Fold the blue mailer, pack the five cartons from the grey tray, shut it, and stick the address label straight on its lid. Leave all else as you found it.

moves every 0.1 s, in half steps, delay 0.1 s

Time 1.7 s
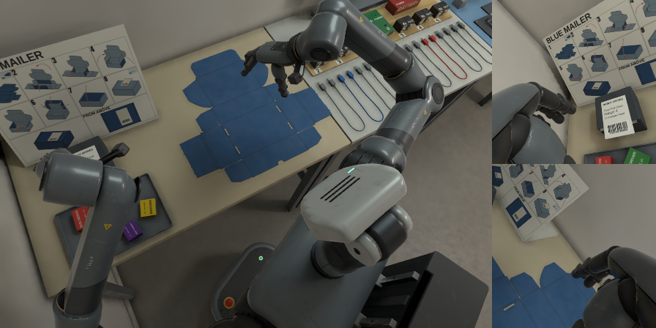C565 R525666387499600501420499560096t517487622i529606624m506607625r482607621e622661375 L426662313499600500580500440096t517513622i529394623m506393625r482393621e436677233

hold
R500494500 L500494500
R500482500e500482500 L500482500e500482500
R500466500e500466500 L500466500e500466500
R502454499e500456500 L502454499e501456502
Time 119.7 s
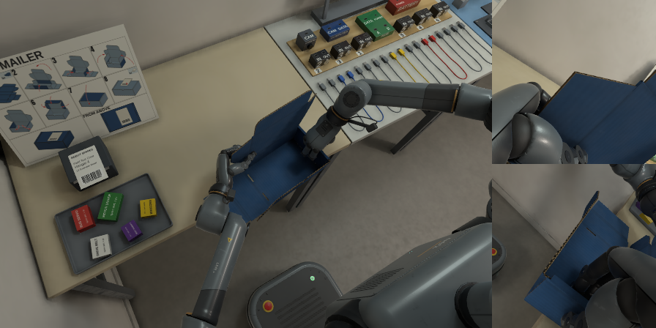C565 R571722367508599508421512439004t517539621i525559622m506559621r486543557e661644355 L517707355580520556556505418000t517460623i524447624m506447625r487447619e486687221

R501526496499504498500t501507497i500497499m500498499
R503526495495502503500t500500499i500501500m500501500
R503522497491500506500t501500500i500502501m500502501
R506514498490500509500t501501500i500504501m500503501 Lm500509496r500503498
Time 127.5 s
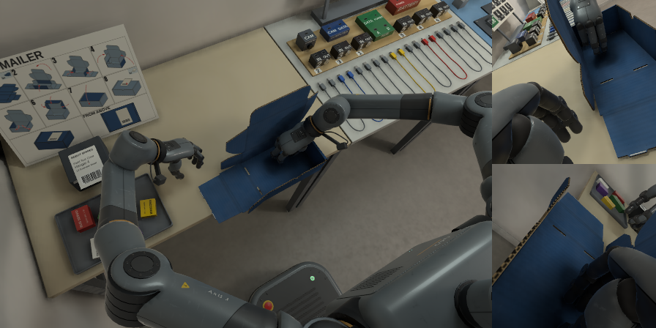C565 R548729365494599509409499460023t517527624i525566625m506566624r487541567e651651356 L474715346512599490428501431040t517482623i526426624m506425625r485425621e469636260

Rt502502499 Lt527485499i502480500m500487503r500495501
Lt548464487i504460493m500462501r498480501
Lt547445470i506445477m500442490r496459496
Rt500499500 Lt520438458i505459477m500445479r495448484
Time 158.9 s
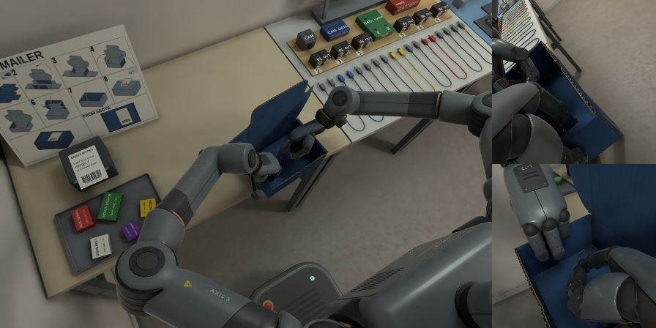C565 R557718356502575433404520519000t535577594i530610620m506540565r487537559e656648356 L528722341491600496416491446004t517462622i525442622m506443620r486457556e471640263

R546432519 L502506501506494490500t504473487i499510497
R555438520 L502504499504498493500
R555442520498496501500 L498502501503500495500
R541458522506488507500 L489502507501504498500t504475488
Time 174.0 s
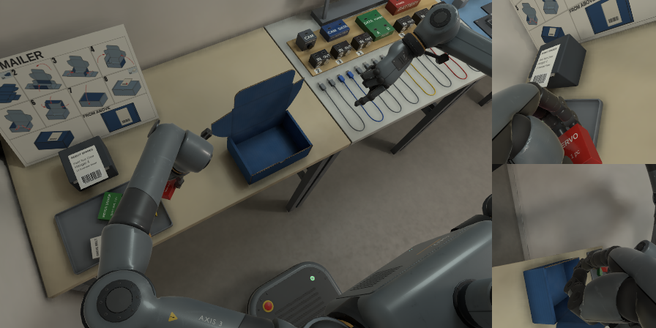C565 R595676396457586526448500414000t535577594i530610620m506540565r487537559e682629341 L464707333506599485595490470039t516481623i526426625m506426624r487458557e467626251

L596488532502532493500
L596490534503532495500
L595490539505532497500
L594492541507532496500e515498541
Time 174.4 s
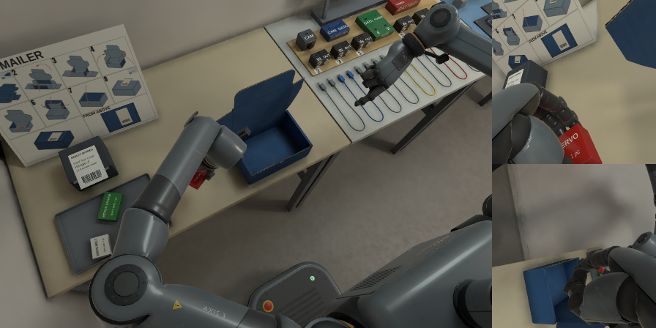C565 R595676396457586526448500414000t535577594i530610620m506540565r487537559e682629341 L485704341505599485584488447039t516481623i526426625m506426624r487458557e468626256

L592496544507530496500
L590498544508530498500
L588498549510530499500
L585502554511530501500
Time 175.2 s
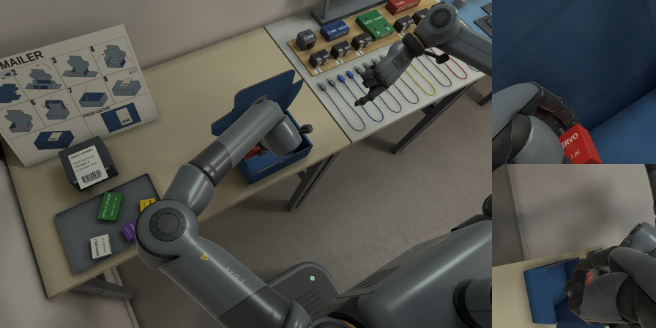C565 R595676396457586526448500414000t535577594i530610620m506540565r487537559e682629341 L523706364501600497553497415039t516481623i526426625m506426624r487458557e479630278

L524582520
L506592507502502501500t503481496r500499499
L498572499
L497546497
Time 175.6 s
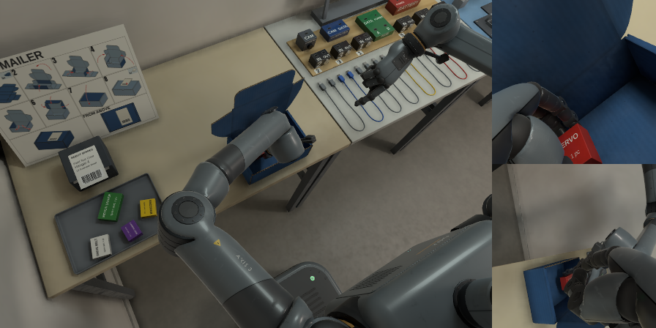C565 R595676396457586526448500414000t535577594i530610620m506540565r487537559e682629341 L528723368499600499548499412039t517481623i526426625m506426624r486457557e485639285

L499526496
L501516498
L500508500502500499500
hold
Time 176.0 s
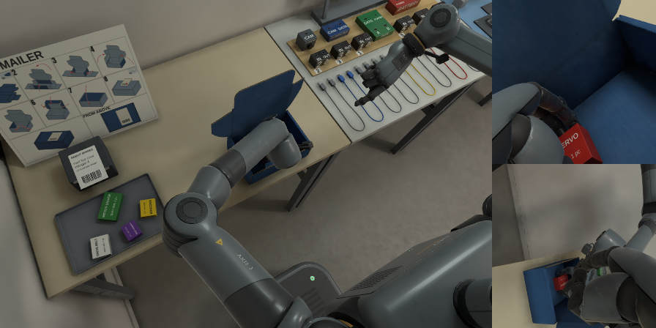C565 R595676396457586526448500414000t535577594i530610620m506540565r487537559e682629341 L527728368499600499548500413039t517481623i526426625m506426624r486457556e486642286

hold
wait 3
L499498498
hold
hold
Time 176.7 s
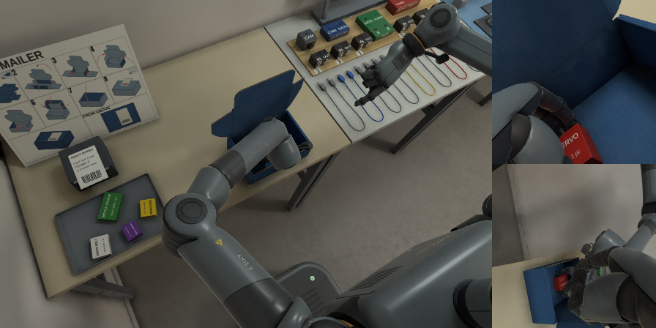C565 R595676396457586526448500414000t535577594i530610620m506540565r487537559e682629341 L527728368499600500548500413039t517481623i526426625m506426624r486457556e486642285

hold
Lt500490498i500505499m500505499
Lt500499500i500501500m500501500
Lt500501500i500499500m500499500
L500498500t500501500i500498500m500498500
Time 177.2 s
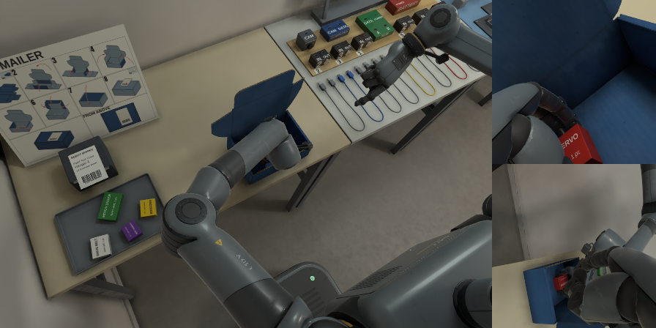C565 R595676396457586526448500414000t535577594i530610620m506540565r487537559e682629341 L527728368499600500548500413041t517483623i526426625m506426625r486457556e486642285

Lt500501500i500498500m500498500
Lt500502500i500497500m500497500
Lt500508500i501492500m500492500r500502504
Lt500510500i501489500m500489500r500503506
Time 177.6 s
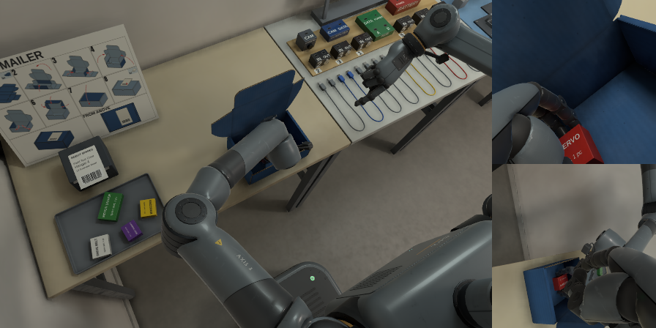C565 R595676396457586526448500414000t535577594i530610620m506540565r487537559e682629341 L527728368499600500548500413047t517485624i526422625m506422625r486457556e486642285

Lt500508500r500502507
Lr500501506
Lr500500504
hold
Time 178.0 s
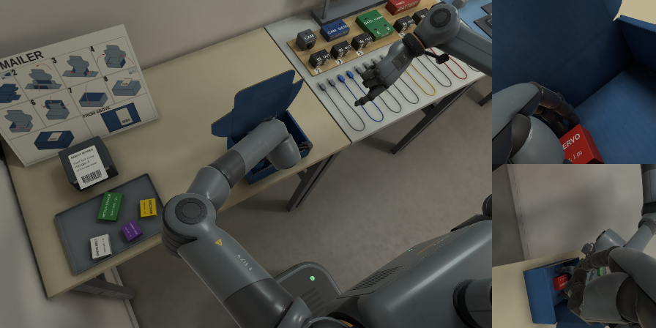C565 R595676396457586526448500414000t535577594i530610620m506540565r487537559e682629341 L527728368499600500548500413065t517494624i527412625m506412625r487460565e486642285

Lr500500501
Lr500500501
L500496500
L500488500
L500468500
L500442500
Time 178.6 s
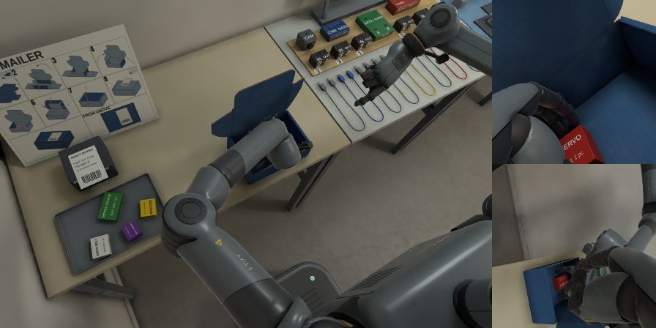C565 R595676396457586526448500414000t535577594i530610620m506540565r487537559e682629341 L527727368499600500549500413066t517495624i527412625m506412625r487460567e486642285

L500422500
L499418498
L481432484498494499500
L452458459495486497500
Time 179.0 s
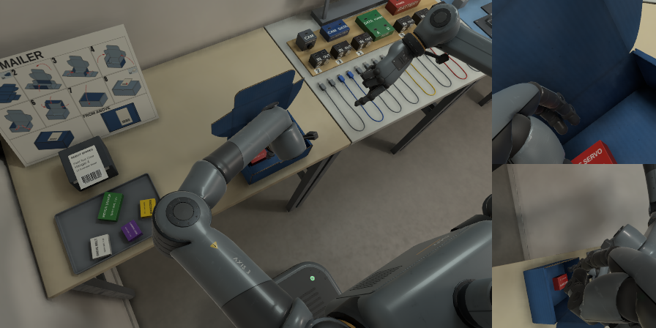C565 R595676396457586526448500414000t535577594i530610620m506540565r487537559e682629341 L527712368499600500549501413066t517495624i527412625m506412625r487460567e483634283

L428478441495480495500
L420484434494478493500
L418486435494478493500
L417490439495476495500
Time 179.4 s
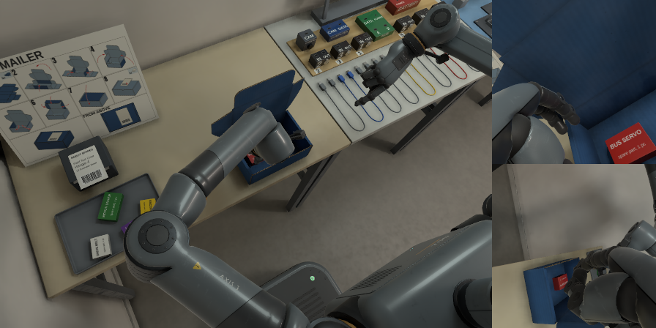C565 R595676396457586526448500414000t535577594i530610620m506540565r487537559e682629341 L514705356503600498560496420066t517495624i527412625m506412625r487460567e474628271

L415492444493476496500
L411494447493476496500
L410496450495474497500
L408500452495474497500
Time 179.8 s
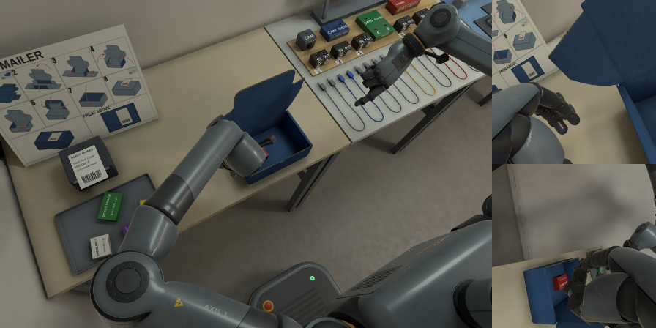C565 R595676396457586526448500414000t535577594i530610620m506540565r487537559e682629341 L496703344508600495573491432066t517495624i527412625m506412625r487460567e468625255

L406502459494474500500
L405504463494474502500
L404508466496472501500
L402508468496472501500
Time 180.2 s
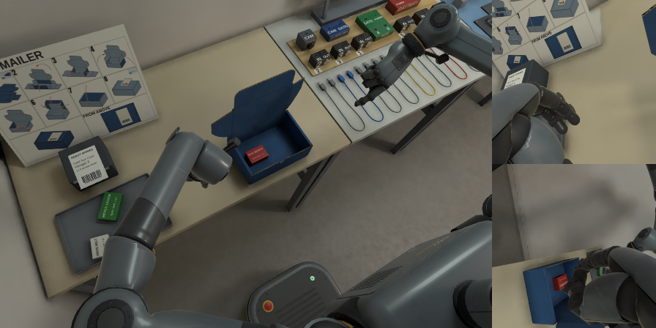C565 R595676396457586526448500414000t535577594i530610620m506540565r487537559e682629341 L476703334510599493584488448066t517495624i527412625m506412625r487460567e466624244

L403510470497474503500
L403510472499476504500
L402510474500476506500
L402512474500476508500
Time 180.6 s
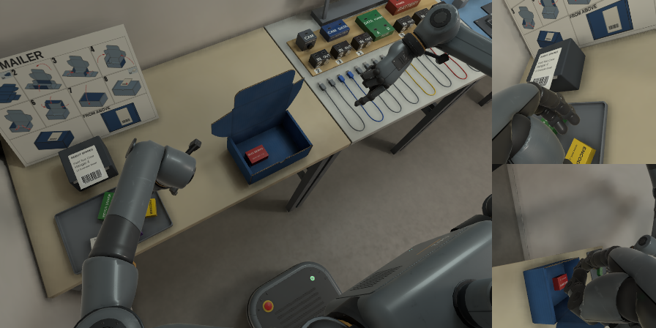C565 R595676396457586526448500414000t535577594i530610620m506540565r487537559e682629341 L454706328510599493593488466066t517495624i527412625m506412625r487460567e465624239

L403510472503476510500
L404508468505478509500e499500490
L406504465505480509500e501496487
L407500461507480511500
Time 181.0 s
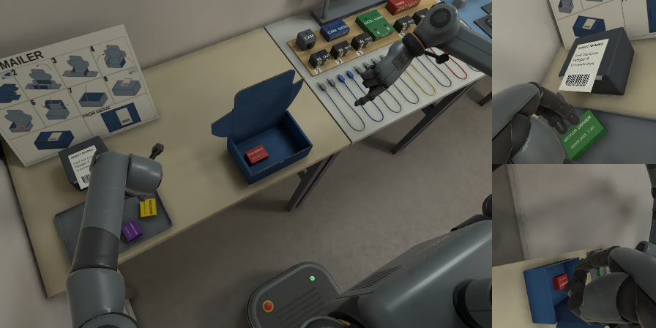C565 R595676396457586526448500414000t535577594i530610620m506540565r487537559e682629341 L433708321505600496598494483066t517495624i527412625m506412625r487460567e465625237

L429500467506486509500
L467500484
hold
hold
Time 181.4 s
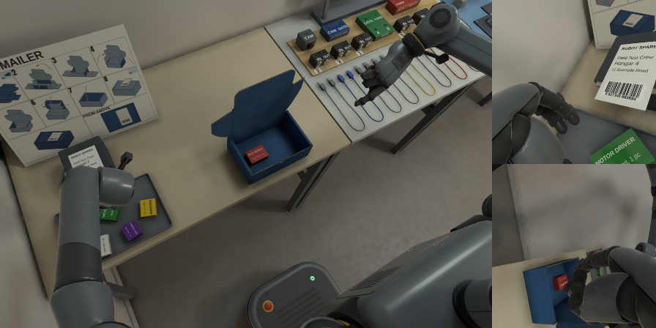C565 R595676396457586526448500414000t535577594i530610620m506540565r487537559e682629341 L418708315501600500600499493066t517495624i527412625m506412625r487460567e465625234

L502500499
hold
L501520510
L503558528500502500500
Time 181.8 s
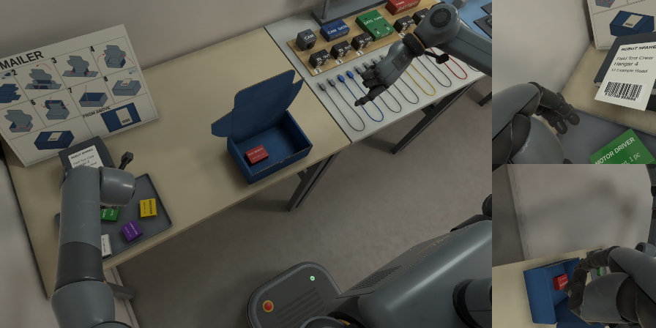C565 R595676396457586526448500414000t535577594i530610620m506540565r487537559e682629341 L418708315500600500600500492066t517495624i527412625m506412625r487460567e465625234

L504580532498504501500
L503576520
L501558504
L501542498502500501500
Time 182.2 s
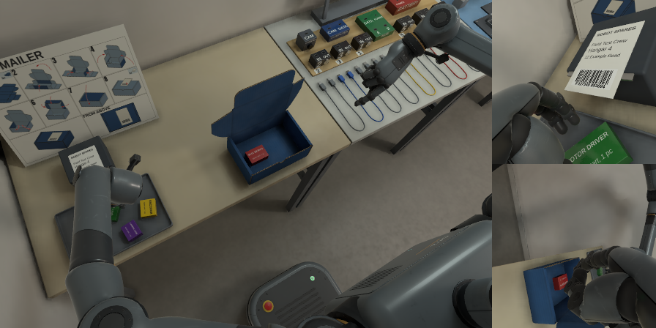C565 R595676396457586526448500414000t535577594i530610620m506540565r487537559e682629341 L419722321500600499600499491066t517495624i527412625m506412625r487460567e465633242

L501526498
hold
L500502500
hold
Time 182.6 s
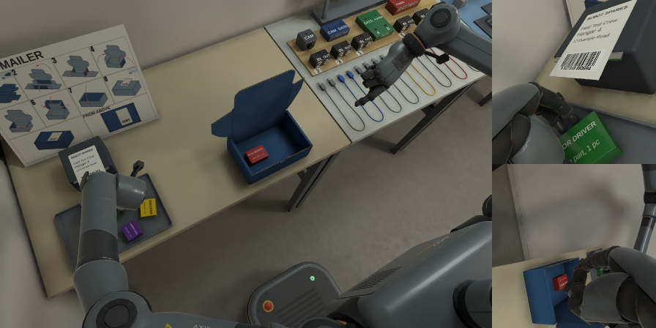C565 R595676396457586526448500414000t535577594i530610620m506540565r487537559e682629341 L419728320500600500600500491066t517495624i527412625m506412625r487460567e465636244

hold
Lt500494500i500505500m500506500
Lt500488500i499511500m500511500
Lt500488500i499511500m500512500
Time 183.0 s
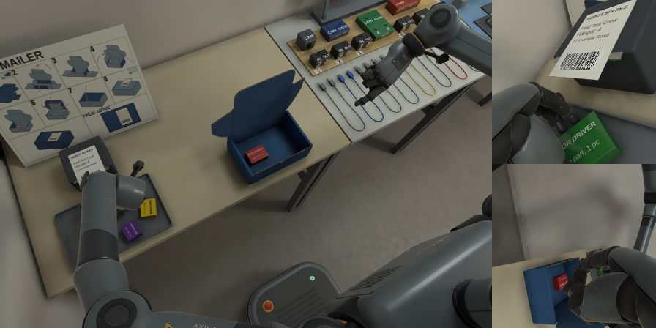C565 R595676396457586526448500414000t535577594i530610620m506540565r487537559e682629341 L419728320500600500600500491064t517493624i527413625m506414625r487460567e465636244

Lt500489500i499512500m500512500
Lt500501500i500501500m500501500
Lt501493499i500502499m500502498r500500499
Lt501485498i500504499m500504498r500500497
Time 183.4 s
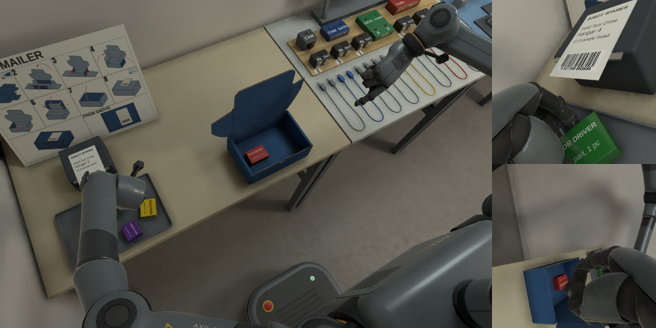C565 R595676396457586526448500414000t535577594i530610620m506540565r487537559e682629341 L419728320500600500600500491047t516487624i526423625m506423625r487460567e465636244

Lt501481497i499508499m500508498
Lr500500497
Lt502482497i499511499m500511498r500500497
Lr500500497
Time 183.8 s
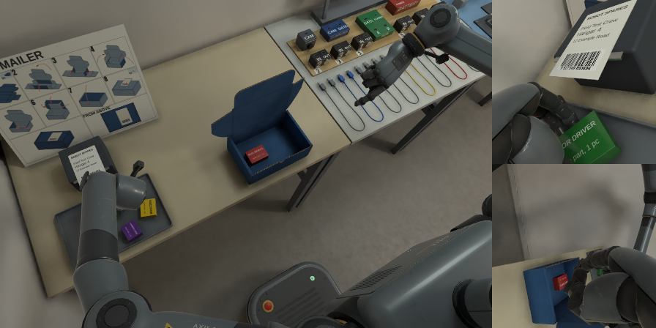C565 R595676396457586526448500414000t535577594i530610620m506540565r487537559e682629341 L419728320500600500600500491045t516484623i526423625m506423624r487460563e465636244

Lt502481497r500500497
Lr500500497
hold
Lr500499498
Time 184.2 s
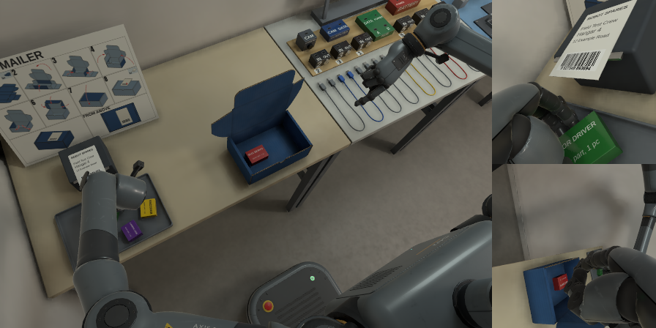C565 R595676396457586526448500414000t535577594i530610620m506540565r487537559e682629341 L419728320500600500600500491044t517484624i526423625m506424625r487460560e465636244

hold
L500492500
L500480500r500499499
L500458500
L500434500
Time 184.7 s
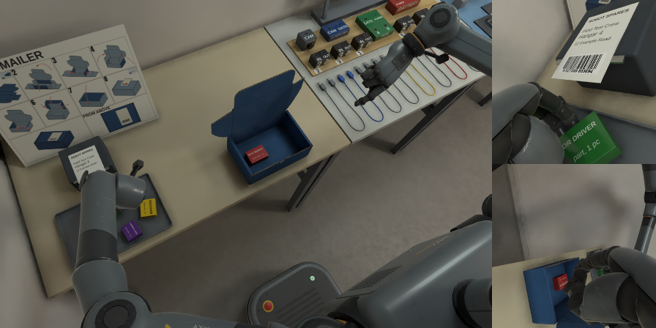C565 R595676396457586526448500414000t535577594i530610620m506540565r487537559e682629341 L419726320500600500600500491044t517484624i526423625m506424625r487458557e465635243

L500438500
L500468500
hold
hold
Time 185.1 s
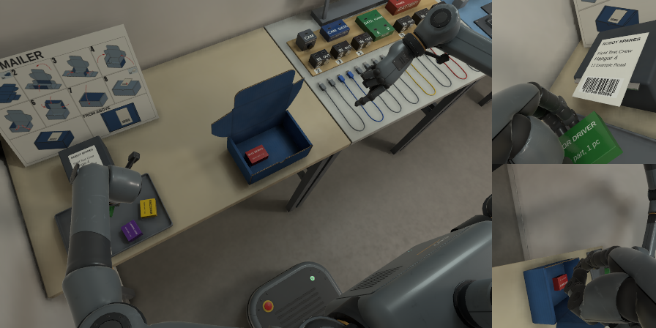C565 R595676396457586526448500414000t535577594i530610620m506540565r487537559e682629341 L419716320500600500600500491044t517484624i526423625m506424625r487458557e465630240

hold
hold
L544488511496510499500
L587478522492520500500
